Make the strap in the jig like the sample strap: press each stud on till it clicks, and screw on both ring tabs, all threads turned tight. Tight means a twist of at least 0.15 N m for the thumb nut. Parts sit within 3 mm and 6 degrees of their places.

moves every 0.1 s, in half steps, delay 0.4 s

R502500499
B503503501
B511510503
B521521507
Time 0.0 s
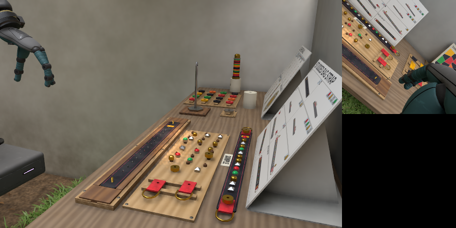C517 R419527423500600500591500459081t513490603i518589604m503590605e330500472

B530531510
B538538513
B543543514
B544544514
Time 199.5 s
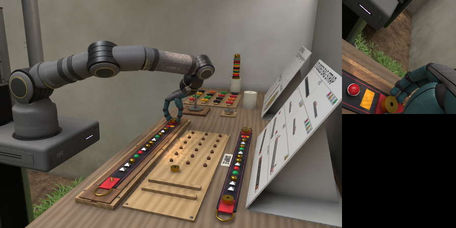C517 R500577513501600501415500553026t513520605i520559605m506559605e450523475

hold
hold
Rt500504500i500497500m500498501
R499500498500502500500t500506500i500494500m500496500
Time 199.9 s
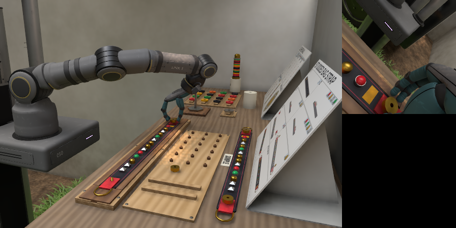C517 R499577513500600501405500532026t513520605i520559605m506559605e452526481

R501500496500504500500t500506500m500495500
R499500496500508500500t500501500i500494500m500494500
R499500498500518500500i500499500m500495500
R499500498500536500500t500506498i499497499m500499499
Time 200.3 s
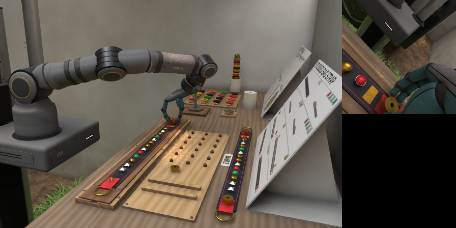C517 R499577513500600500405500532023t513522605i520557606m506558605e452526481

R501500497499572498500t501515496i499494498m499497498
R501500497500608500500t502520494i498491497m499493497
R499498498500632500500t503520493i498489496m499491496
R499498498503642501500
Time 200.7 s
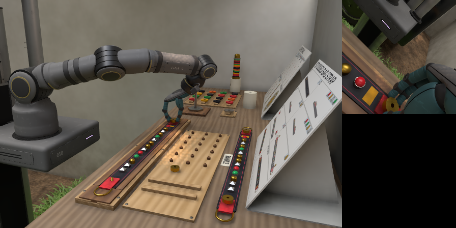C517 R499577513500600500408500538018t512523605i520554606m506553606e452525480

R499498498502644499500
R497498499502644499500
R497498499502644499500
R497498499502644499500
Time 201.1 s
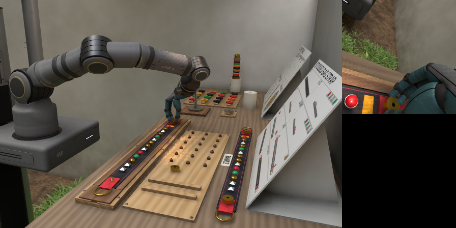C517 R500578513500600499446501584015t512526604i520553605m505553605e446518467

R497500499500644500500
R497502497500640500500
R499500496500618500500
R499498496501592497500e457456607
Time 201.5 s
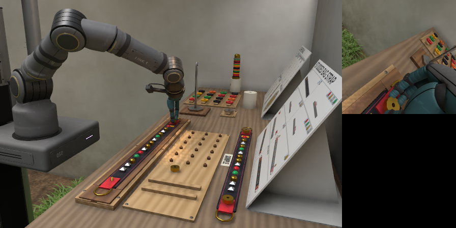C517 R499578513500600499527501596015t512525604i520553605m505553605e431502459

R499498498501570497500
R499498498499562498500
R500498500500560500500e474490588
R500498500500562500500
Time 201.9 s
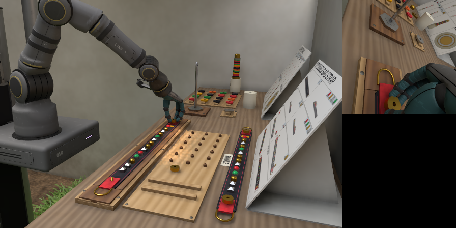C517 R499578513499600500587501550015t512526604i520553605m505553605e419486475

R499498498500566500500e481502573
R499498498497568499500
R501498497497574499500
R502498499497594499500
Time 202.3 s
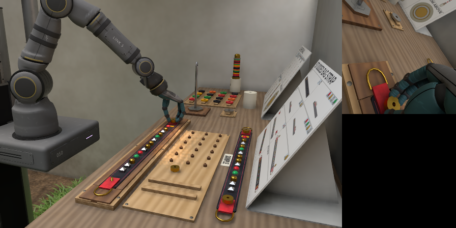C517 R499578512499600501599501515015t512526604i520554605m505553605e414482490

R502498499497616499500
R502498499496634499500e535546575
R500498500497642499500
R500498500498644501500
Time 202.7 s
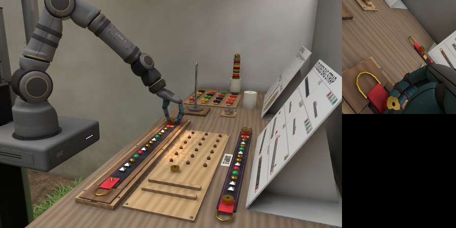C517 R499578512499600501596501474015t512526604i520554605m505553605e412483502

R500500500500644500500
R500500500501644502500
R499502498501644502500
R499500498501644502500
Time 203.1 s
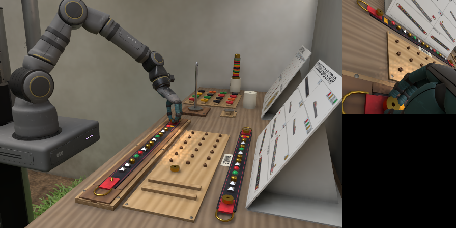C517 R499578512501600501551500414015t512526604i520553605m505553605e417490514

R500500500501634502500
R499500498501594504500
R499500498501550504500
hold
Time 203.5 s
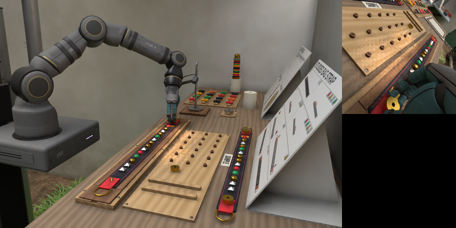C517 R499578513501600500468501405015t512526604i520553605m505553605e430504520

hold
hold
R499498498500498500500t503514496i499491498m500494498
R499496498500488500500t501505499i500497499m500498499
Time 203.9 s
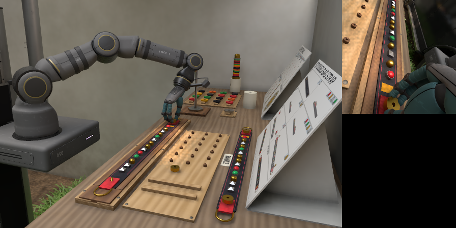C517 R499578513500600500425500433015t512526604i520553605m505553605e441517517

R499496498500452500500t500499500i500501500m500501500
R499496498502410499500t500499500i499502500
R497496499502380499500t500499500i499502500m500502500
R497496499500366500500t499498500i500502500m500503500
R497496499500362500500t499497500i500503500m500504500
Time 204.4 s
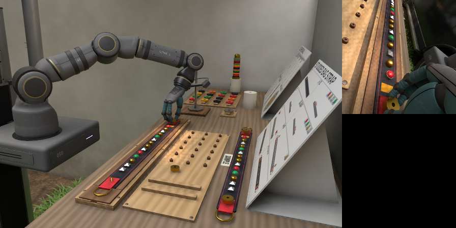C517 R499578513500600500426500433016t512525604i521553606m505553605e442517517

R498496501499362498500t499498499m500502500
R498498501499362498500
R498498501499362498500t500499500
R500500500500362500500
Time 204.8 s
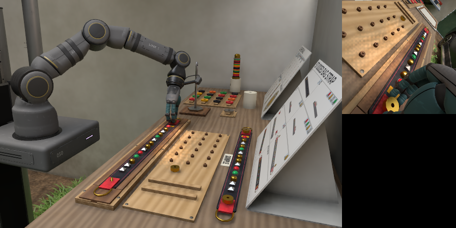C517 R499577512500600501476501403021t513522605i520556606m505556605e431505520

R497500499500366500500m501501500
R497500499500380500500t501500500
R497500499502396499500
R499498498502408499500
